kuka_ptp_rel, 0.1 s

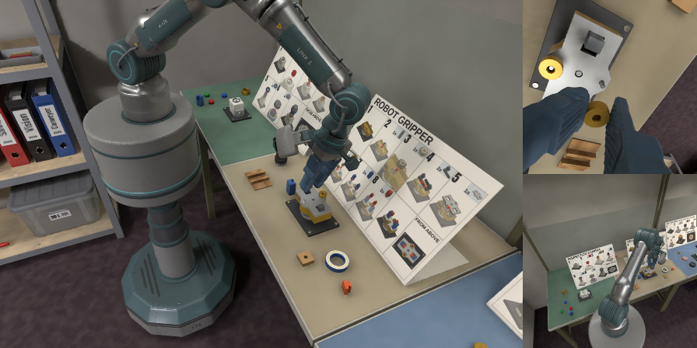R joints 56 48 81 -7 66 -150, 330 -500 122, -24 16 -96, -96 -15 22, 20. Torso joints 255. Base. Camera -60 -1055 706, 33 70 -63, 91 -42 0

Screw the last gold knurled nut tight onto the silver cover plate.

PTP_REL {A1 0.31, A2 0.77, A3 -0.26, A4 -0.14, A5 -0.38, A6 -0.43}
GRIP(15.6)
